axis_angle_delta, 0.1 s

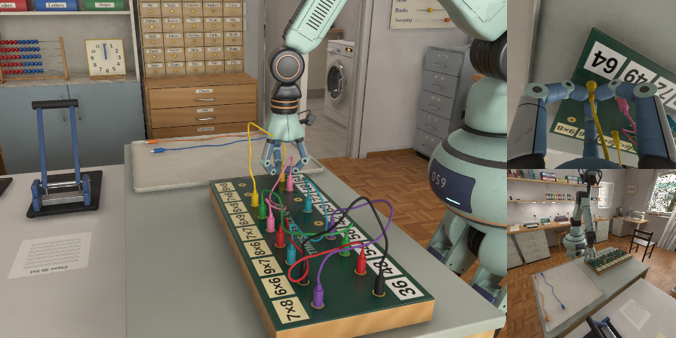R 461 -101 58, 1 -1 -100, 7 100 -1, 9, tips 0 -13 129, 12 6 129, -11 4 129. Base. Camera 768 777 436, -24 -90 -37, -96 26 0

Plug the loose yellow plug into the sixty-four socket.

position: -0.1 -0.1 0.0; rotation: 0.47 0.88 -0.05 0.3; gripper: 0.0; thumb: 0.0 1.4 -0.9; index: -2.0 -1.1 -1.7; middle: 2.0 -1.0 -1.7
base: 0.0 0.0 0.0
